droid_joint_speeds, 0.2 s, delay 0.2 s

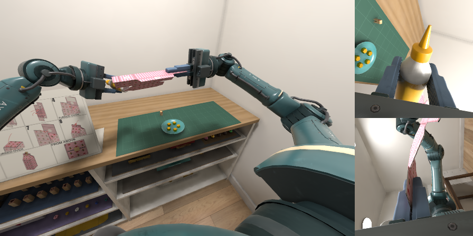R joints 65 66 -44 99 -19 65 25, 437 -191 1154, 1 100 0, 2 0 -100, 0. L joints 82 21 -60 78 -94 50 78, 620 -47 1079, 44 -79 -43, 18 -39 90, 35. Torso joints 307. Base. Camera 107 -41 1250, 72 -38 -59, -47 -89 0

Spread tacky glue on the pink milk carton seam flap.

[0.00, 0.00, 0.00, 0.00, 0.00, 0.00, 0.00, 1.00, -0.26, -0.25, -0.33, -0.28, -0.44, -0.77, -1.52, 0.71, 0.000, 0.000, 0.000, 0.00]
